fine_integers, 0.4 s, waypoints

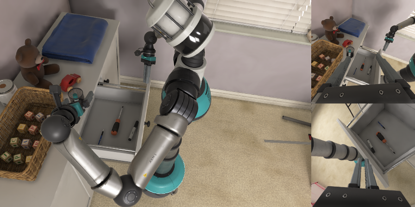R 202 -205 330, -9 54 -84, 74 -53 -42, 9. L 366 185 585, 22 -82 -52, -86 -41 29, 80. Camera 58 597 1199, 5 -61 -79, -97 -22 10
20248,-20515,33023,-23468,-10731,-1991,928,36580,18489,58547,19935,-10420,8464,8000

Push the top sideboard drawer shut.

12629,-20864,28984,-23906,-8966,-4259,0,36560,18495,58575,19945,-10419,8471,8000
